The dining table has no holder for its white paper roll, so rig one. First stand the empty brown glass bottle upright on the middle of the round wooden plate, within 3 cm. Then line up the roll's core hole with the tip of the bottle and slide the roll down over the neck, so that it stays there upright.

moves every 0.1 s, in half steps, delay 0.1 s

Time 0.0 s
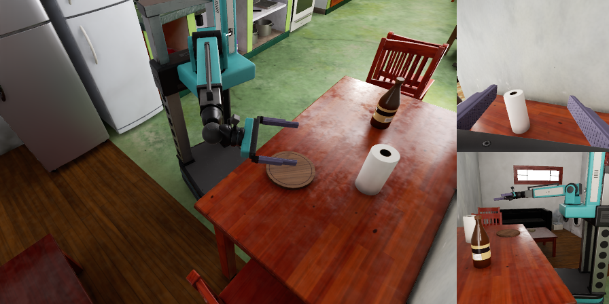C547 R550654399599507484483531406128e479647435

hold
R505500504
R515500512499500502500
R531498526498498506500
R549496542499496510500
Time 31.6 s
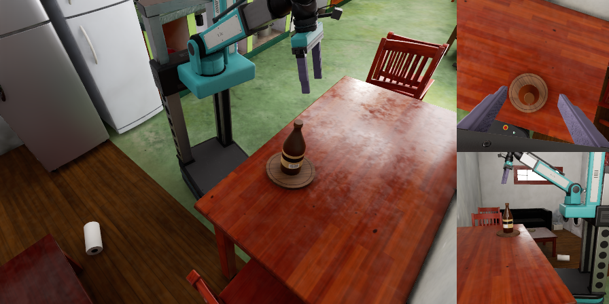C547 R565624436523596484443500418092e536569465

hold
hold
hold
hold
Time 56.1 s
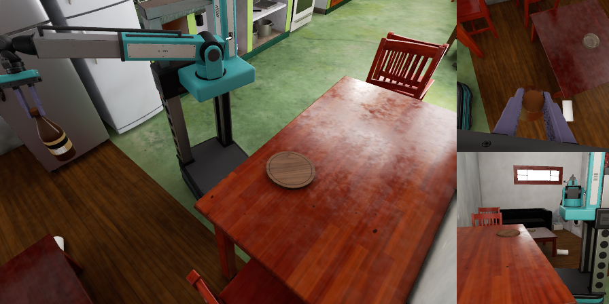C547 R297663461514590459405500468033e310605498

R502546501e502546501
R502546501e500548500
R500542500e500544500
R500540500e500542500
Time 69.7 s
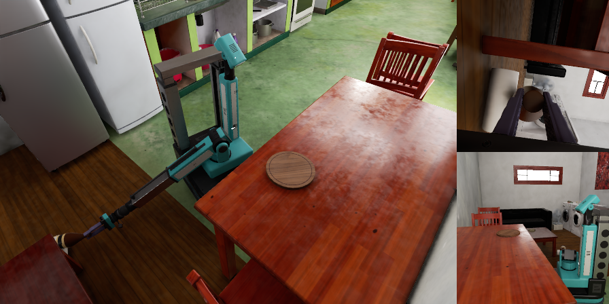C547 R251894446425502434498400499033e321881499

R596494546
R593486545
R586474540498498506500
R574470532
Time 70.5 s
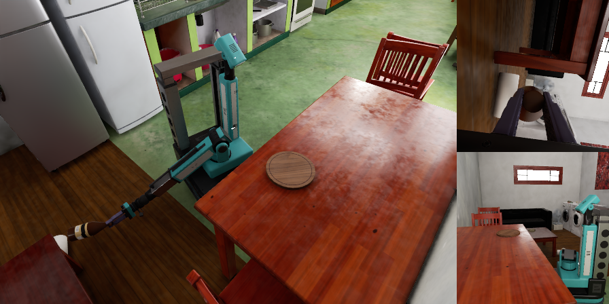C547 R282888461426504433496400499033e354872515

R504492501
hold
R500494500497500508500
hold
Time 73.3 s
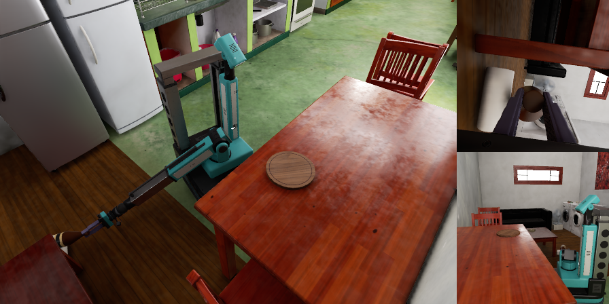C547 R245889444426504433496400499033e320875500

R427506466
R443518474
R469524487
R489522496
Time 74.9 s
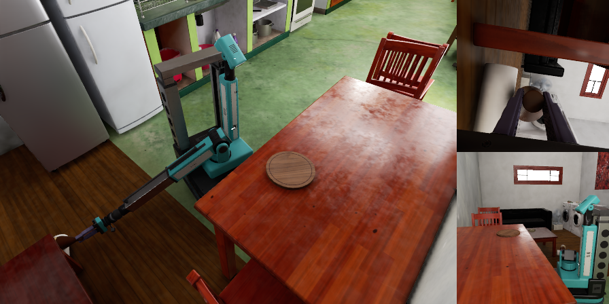C547 R236895439425499433501400501033e309885494

R587502541
R593500543
R594502545
R595502543
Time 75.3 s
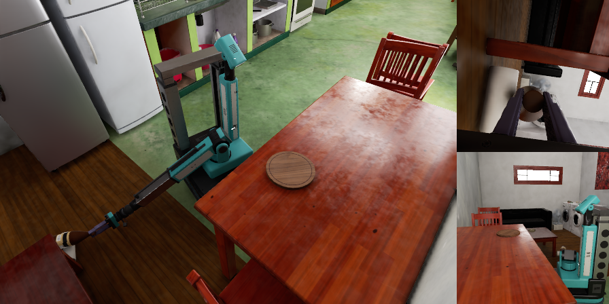C547 R257895449425499433501400501033e326884503

R593500543
R593498543
R587490541
R579478536
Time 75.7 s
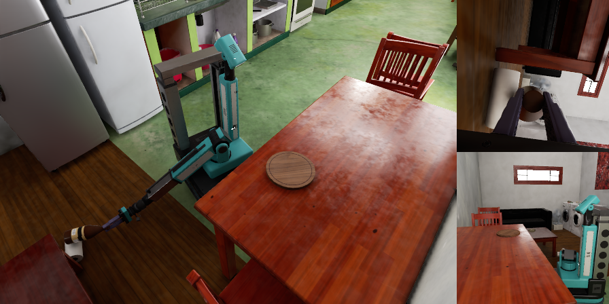C547 R274895458425500434500400500033e346882512

R560468527
R544460519
R528466512
R514476507
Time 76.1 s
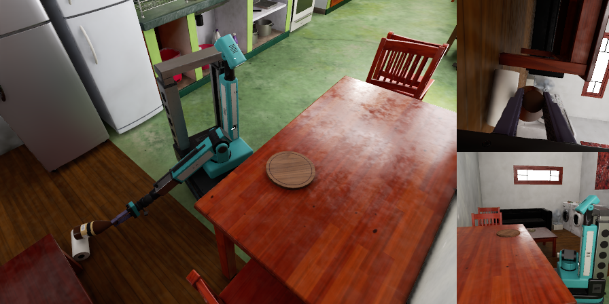C547 R289890465425504433496400499033e360875518

R506486502
hold
hold
hold
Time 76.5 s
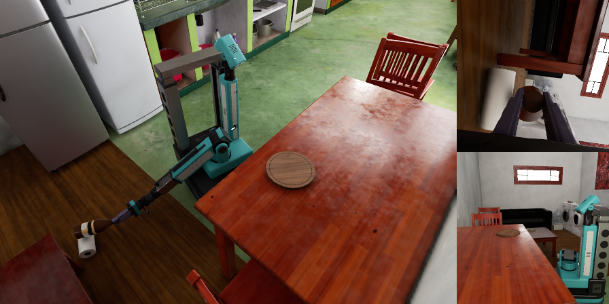C547 R290889465426503433496400499033e362873519

hold
hold
R500492500
hold
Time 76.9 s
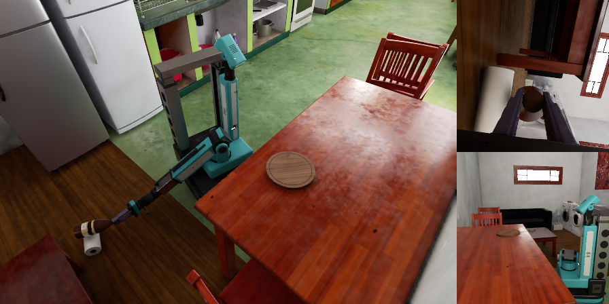C547 R290889465426503433496400499033e362873519

hold
hold
hold
hold
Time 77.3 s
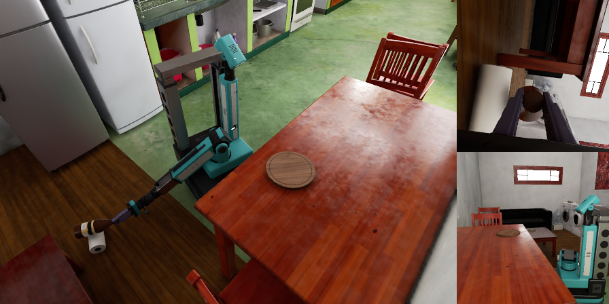C547 R290889465426503433496400499033e362872519

hold
hold
hold
hold
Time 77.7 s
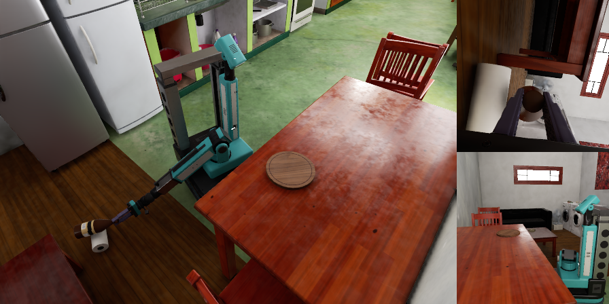C547 R290889465426503433496400499033e362872519

hold
hold
hold
hold
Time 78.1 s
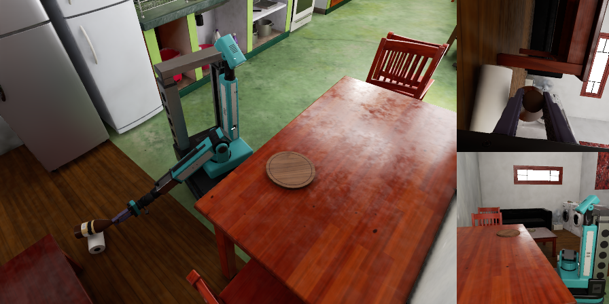C547 R290889465426503433496400499033e362872519

R490494499
R480492495499500504500
R467490491501498496500
R458490488503498492500
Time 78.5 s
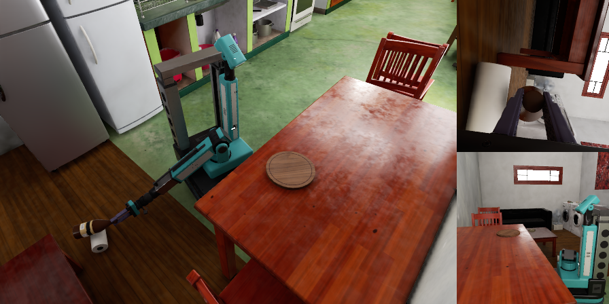C547 R287888465426505433494400498033e360872519

R451496487501498496500
R458502488499500502500
R474510491
R491514497
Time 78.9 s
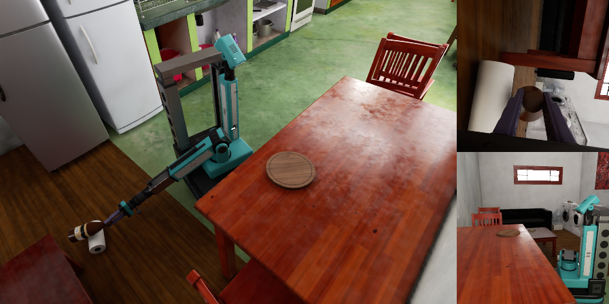C547 R278889462427513433487401496033e350868517

R498514499
R502508501
R509502503
R520500509
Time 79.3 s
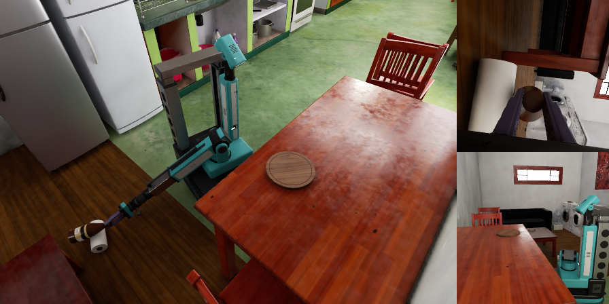C547 R278892462427511433488401496033e349871516

R538496517
R557496526
R577494535500498500500
R591492542
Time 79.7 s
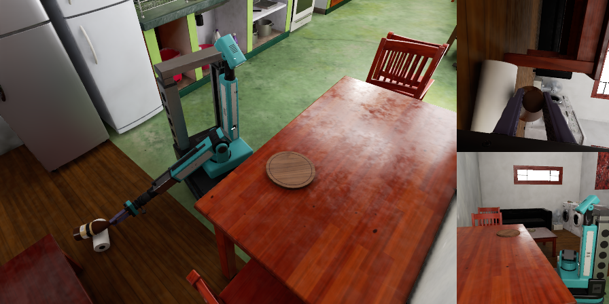C547 R287892466427511433489401497033e357871519

R596484546
R588470539
R547432516
R503398492
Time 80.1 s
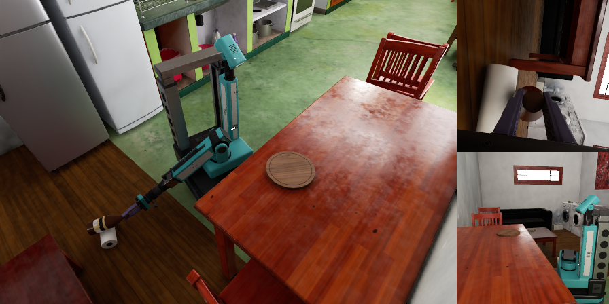C547 R306888475427514433486401495033e375866528

R476384479499498504500
R471394479499500497500
R478418484500500494500
R487444487501500492500
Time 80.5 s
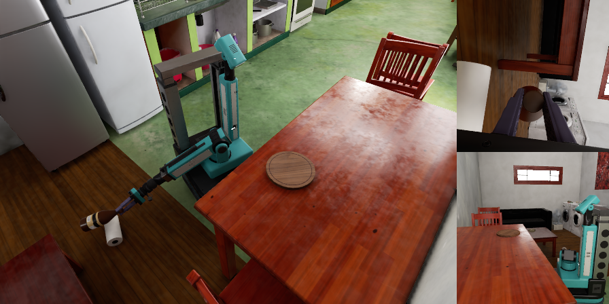C547 R302866472428520433479402493033e374845526

R493458491499500491500
R493460491499500491500
R496462492501500490500
R500462494502502488500
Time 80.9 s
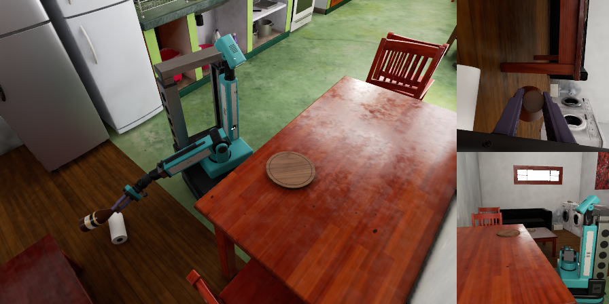C547 R301859470432531434466406491033e372831524

R503462492501502490500
R505462491502500488500
R509460493501500484500
R513460492502500482500
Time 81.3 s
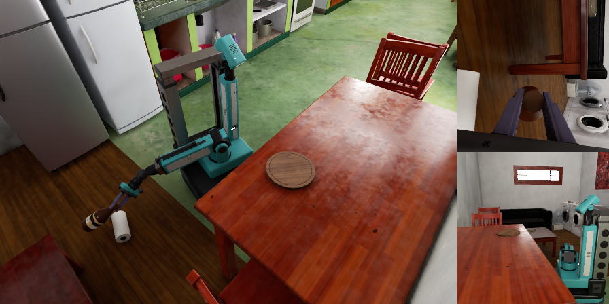C547 R302853469437545437451414487033e370819522

R516458491503500478500
R520456492505500474500
R520456492505502474500
R522458491505502474500
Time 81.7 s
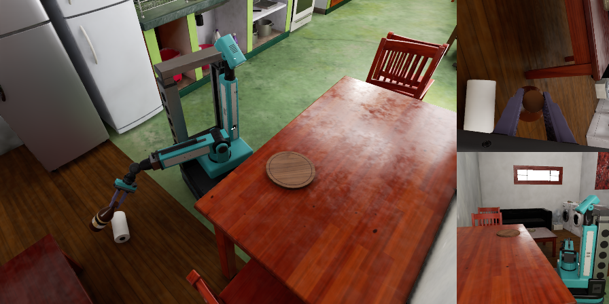C547 R305846468448560440434426483033e365802519

R522458491505500474500
R522456493505500472500
R522456493505502472500
R523456493505502472500
